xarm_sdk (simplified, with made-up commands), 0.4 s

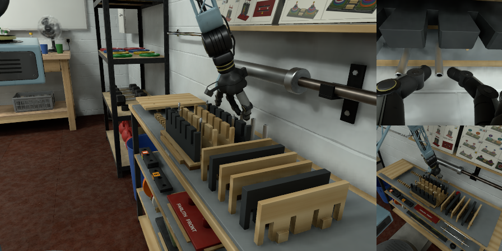R 803 -35 104, 43 0 -90, 11 99 5, 28, tips 0 -27 175, 30 125 156, 0 25 178, -30 124 157. Camera 180 -798 389, 44 83 -33, 89 -46 1
arm.set_servo_cartesian([803.4, -34.9, 104.2, 176.7, 25.4, 172.2])
arm.set_gripper_position(156)
arm.move_thumb(0.0, -26.6, 175.5)
arm.move_index(30.3, 125.0, 156.5)
arm.move_middle(0.0, 24.6, 177.6)
arm.move_ring(-30.3, 124.3, 157.1)

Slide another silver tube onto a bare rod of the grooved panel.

arm.set_servo_cartesian([804.0, -35.0, 103.9, 176.7, 25.4, 172.3])
arm.set_gripper_position(69)
arm.move_thumb(0.0, -18.5, 175.5)
arm.move_index(30.3, 125.1, 156.4)
arm.move_middle(0.0, 16.6, 177.6)
arm.move_ring(-30.3, 124.6, 156.8)
